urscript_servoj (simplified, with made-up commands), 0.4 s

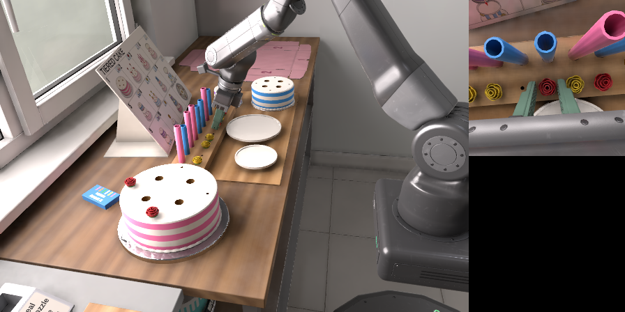R joints 26 51 73 14 39 -36, 620 -301 49, 34 1 -94, 1 -100 0, 30. Torso joints 404. Base. Camera 282 734 612, 23 -81 -53, -97 -24 -6
servoj([0.4481, 0.8880, 1.2734, 0.2487, 0.6764, -0.6291])
rq_move(184)
set_torso([0.404])
set_base([0.000, 0.000, 0.0000])

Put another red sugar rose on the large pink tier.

servoj([0.4482, 0.8888, 1.2715, 0.2485, 0.6798, -0.6281])
rq_move(208)
